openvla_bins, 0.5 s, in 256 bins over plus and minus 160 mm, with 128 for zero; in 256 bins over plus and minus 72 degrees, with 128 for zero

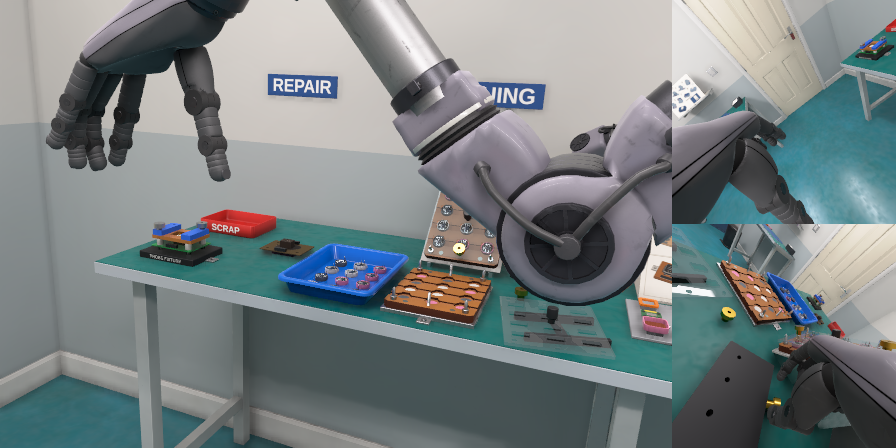R 457 60 1268, -7 92 37, -100 -6 -4, 21, tips 15 22 124, 23 71 126, 5 44 74, -11 40 66, -27 37 59. L -148 -54 477, -4 97 25, 91 13 -38, 96, tips 15 12 123, 26 -105 124, 5 -106 125, -16 -106 122, -40 -102 103. Base. Camera 421, 4 -97 -25

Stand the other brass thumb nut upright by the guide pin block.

128 130 131 128 128 128 55 128 128 128 128 128 128 128 128 128 128 128 128 128 128 128 128 128 128 128 128 128 255 128 128 128 128 128 128 128 128 128 128 128 128 128 128 128 128 128 128
